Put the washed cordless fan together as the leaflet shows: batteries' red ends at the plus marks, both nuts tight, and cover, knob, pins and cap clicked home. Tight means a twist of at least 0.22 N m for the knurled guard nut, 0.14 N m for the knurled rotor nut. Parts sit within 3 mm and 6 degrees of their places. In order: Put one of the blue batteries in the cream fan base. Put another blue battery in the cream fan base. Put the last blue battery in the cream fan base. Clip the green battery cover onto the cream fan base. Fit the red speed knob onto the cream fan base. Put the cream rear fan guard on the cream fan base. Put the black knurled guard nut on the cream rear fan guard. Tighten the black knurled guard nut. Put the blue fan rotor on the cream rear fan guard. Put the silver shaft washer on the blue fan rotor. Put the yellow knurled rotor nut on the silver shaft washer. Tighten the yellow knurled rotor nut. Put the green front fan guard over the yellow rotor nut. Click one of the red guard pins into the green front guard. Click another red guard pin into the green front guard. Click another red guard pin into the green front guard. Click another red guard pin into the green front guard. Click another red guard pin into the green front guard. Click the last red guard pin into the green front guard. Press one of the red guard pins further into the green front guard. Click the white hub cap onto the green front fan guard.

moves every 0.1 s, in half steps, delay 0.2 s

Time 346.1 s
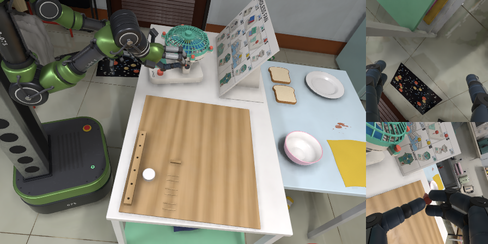C552 R524635425589539522543412482001t500489630i512511631m488504629e413646394 L450751546532592522424539448126t500575645i512426647m488426647e385645504

R530482589433446474500
R532482592432444476500
R533484594431444480500
R534486597432444483500
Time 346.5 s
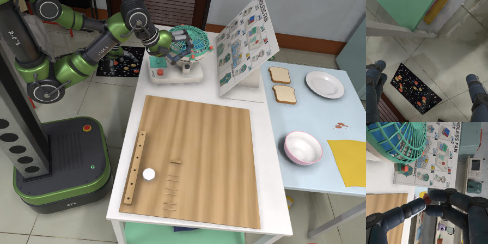C552 R530632440586537536527408530001t500489630i512511631m488504629e423645399 L450751546532592522424539448126t500575645i512426647m488426647e385645504

R533488599432444489500
R532490596432444500500
R533492594433446510500
R532496590433448521500
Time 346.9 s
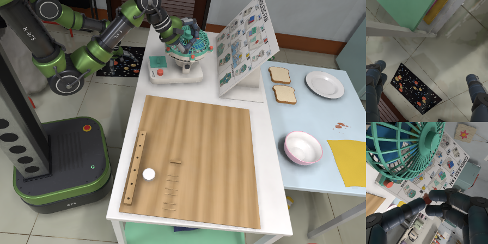C552 R536631457576547546502428569001t500489630i512511631m488504629e436641409 L450751546532592522424539448126t500575645i512426647m488426647e385645504

R534500590433446527500
R533506592436444531500
R534512590439444536500
R530520583443446542500
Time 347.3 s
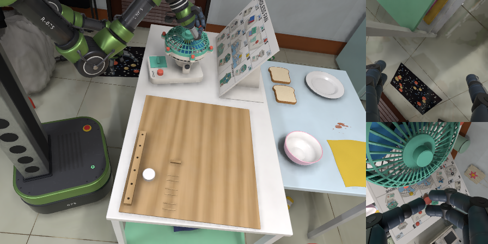C552 R542631473553573543483459590001t500489630i512511631m488504629e453630425 L450751546532592522424538448126t500575645i512426647m488426647e385645504

R527522569448454545500
R520526552456464546500
R513526534464474542500
R509528522470482536500
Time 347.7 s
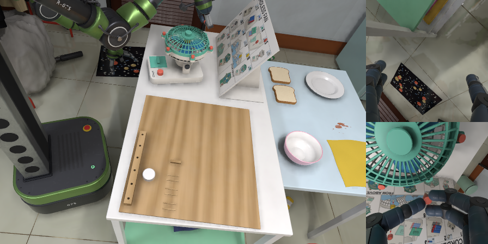C552 R547636487521594527462483591001t500489630i512511631m488504629e468612439 L450751546532592522424538448126t500575645i512426647m488426647e385645504

R504528512477488528500
R500530506487494519500
R497524501
R499514497499500504500
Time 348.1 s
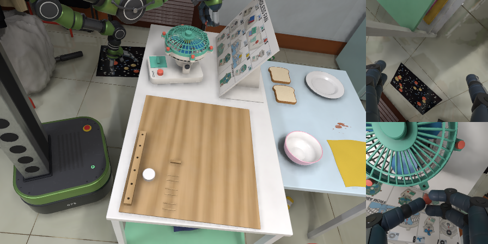C552 R548641491498599511455490589001t500489630i512511631m488504629e475597446 L450751546532592522424538448126t500575645i512426647m488426647e385645504

hold
hold
hold
hold
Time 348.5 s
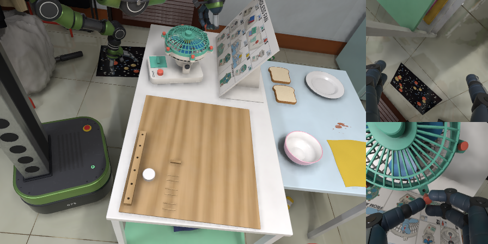C552 R548643491495599509455489589001t500489630i512511631m488504629e476595447 L450751546532592522424539448126t500575645i512426647m488426647e385645504

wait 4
R499502496501500503500
R499504496502500507500
R500504494500500511500
R499504496502500513500
R499506496502500513500
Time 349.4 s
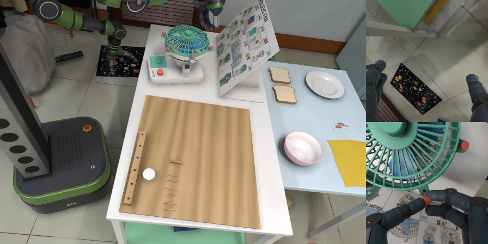C552 R548644491493599510456488589001t500489630i512511631m488504629e477593447 L450751546532592522424539448126t500575645i512426647m488426647e385645504

R499504496
R498502495501500504500
R497500497
hold
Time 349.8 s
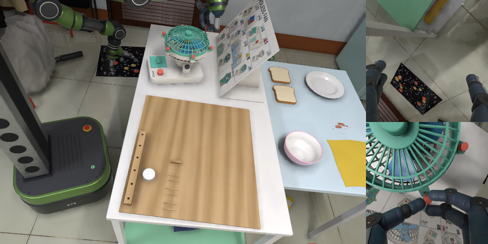C552 R548645490486598510456484589001t500489630i512511631m488504629e480589447 L450751546532592522424538448126t500575645i512426647m488426647e385645504

hold
hold
R497504497
R496510499502500501500
R496514499
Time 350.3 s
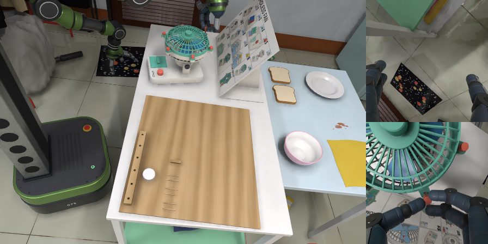C552 R548645490486598510457484589001t500489630i512511631m488504629e480589447 L450751546532592522424538448126t500575645i512426647m488426647e385645504

R497516497
R497516497
R497516497i500491495m500499500
R499514497
